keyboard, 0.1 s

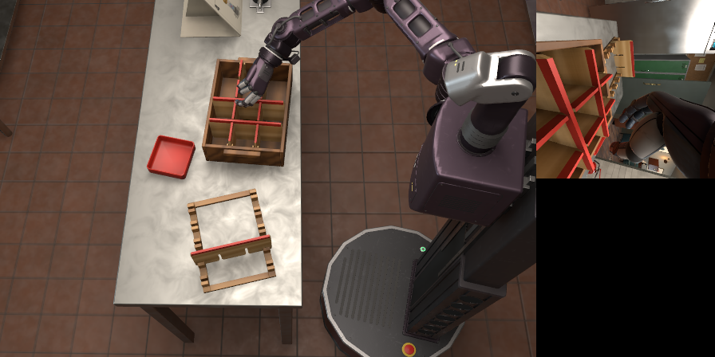R -117 1209 797, -73 68 -4, -3 -9 -100, 30, tips 12 18 104, 20 61 105, 5 60 105, -8 34 51, -18 33 46. Base. Camera 1370, -3 91 42, 100 4 0

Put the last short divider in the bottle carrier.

> a2 r7 s22 q1 x1 index 0 -1 0
